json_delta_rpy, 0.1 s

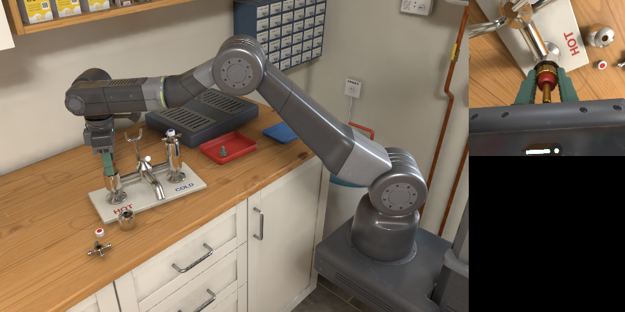R 640 398 116, 0 0 -100, -85 53 0, 29. Camera -264 785 708, 63 -58 -52, -68 -73 -2

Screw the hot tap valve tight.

{"arm": {"position": {"x": 0.2, "y": 0.1, "z": 0.6}, "rotation": {"roll": 0.0, "pitch": 0.0, "yaw": -0.1}, "grip": 0.39}}
